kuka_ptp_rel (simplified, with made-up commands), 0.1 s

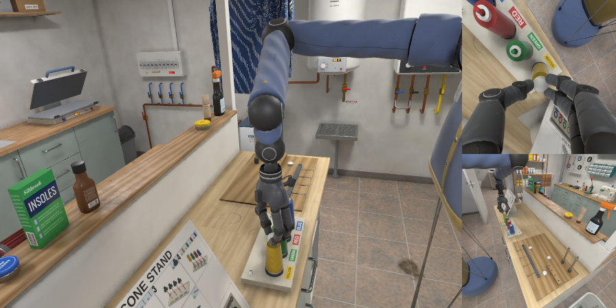R joints 95 15 -111 118 -70 -5 51, 567 45 1020, 0 0 -100, -76 64 0, 19, tips 0 -21 177, 15 21 178, -15 20 179. Torso joints 887. Base. Camera 376 784 1600, 35 -85 -39, -94 -35 -7

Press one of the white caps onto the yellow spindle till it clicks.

PTP_REL {A1 -0.23, A2 -0.02, A3 -0.13, A4 -0.19, A5 0.09, A6 -0.21, A7 -0.18}
GRIP(3.6)
